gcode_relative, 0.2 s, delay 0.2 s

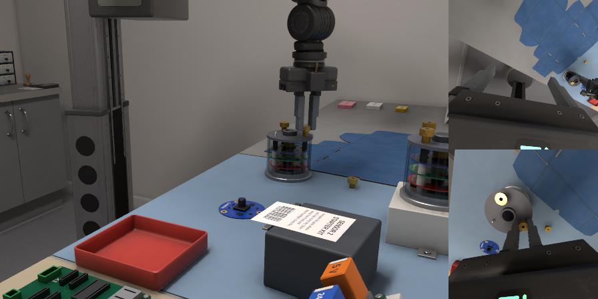R 522 -345 940, 0 0 -100, 90 43 0, 18. L 626 91 1248, 0 0 -100, 0 -100 0, 110. Base. Camera 515 -1281 1130, -17 95 -26, 98 18 1

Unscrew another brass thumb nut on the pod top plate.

T1 G91 G1 X0.0 Y0.0 Z0.0 A0.0 B0.0 C-23.8 S32.8
